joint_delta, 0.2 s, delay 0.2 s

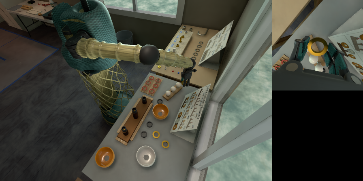R joints 97 0 47 73 -67 -52 37, 802 141 144, 2 1 -100, 44 -90 0, 57. Torso joints 830. Base. Camera 828 -752 1144, -33 51 -80, 90 43 -10

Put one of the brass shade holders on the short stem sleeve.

R585577456709449564596490 T501 B500500500
